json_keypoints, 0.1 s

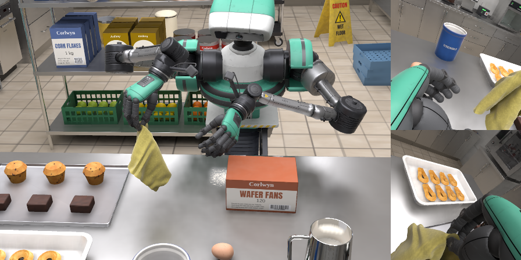R 590 -278 271, 12 -15 -98, 70 -69 19, 0, tips 15 43 123, 21 56 125, 4 54 124, -13 51 122, -28 52 109. L 524 -119 184, 23 -83 -50, -97 -25 -4, 56, tips 15 -11 124, 21 -82 125, 4 -82 125, -13 -82 122, -27 -85 109. Camera 1702 -12 872, -87 -9 -48, -8 100 -4
{"right": {"points": [575.4, -260.1, 388.5, 582.7, -270.7, 268.8, 596.6, -284.5, 272.5], "thumb": [15.3, 43.0, 122.9], "index": [20.9, 56.1, 125.2], "middle": [4.0, 53.6, 124.4], "ring": [-12.7, 50.5, 121.9], "little": [-28.0, 52.2, 109.1]}, "left": {"points": [495.7, -19.1, 243.6, 486.8, -128.6, 182.1, 560.7, -109.9, 185.4], "thumb": [14.6, -10.8, 124.2], "index": [21.2, -81.9, 125.0], "middle": [3.8, -82.2, 125.3], "ring": [-12.7, -82.5, 121.5], "little": [-27.1, -84.7, 108.9]}}

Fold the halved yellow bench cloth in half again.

{"right": {"points": [575.4, -260.1, 388.6, 582.6, -270.7, 268.9, 596.6, -284.5, 272.6], "thumb": [16.5, 48.5, 120.9], "index": [20.4, 50.8, 123.2], "middle": [4.2, 52.7, 124.2], "ring": [-12.7, 51.1, 121.9], "little": [-28.0, 52.1, 109.1]}, "left": {"points": [495.6, -19.1, 243.6, 486.7, -128.6, 182.1, 560.6, -109.9, 185.4], "thumb": [14.7, -10.8, 124.2], "index": [21.1, -82.1, 125.0], "ring": [-12.6, -82.6, 121.6]}}
